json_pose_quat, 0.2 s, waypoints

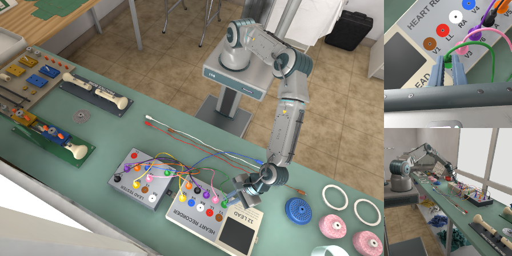R 703 271 112, 41 -35 -84, -64 -77 1, 12. Base. Camera 951 207 958, -46 -21 -86, -49 87 5
{"arm": {"position": [0.703, 0.271, 0.112], "rotation": [0.099, 0.904, -0.323, 0.263], "gripper": 0.012}, "base": [0.000, 0.000, 0.000]}

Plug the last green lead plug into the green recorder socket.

{"arm": {"position": [0.703, 0.272, 0.104], "gripper": 0.000}}
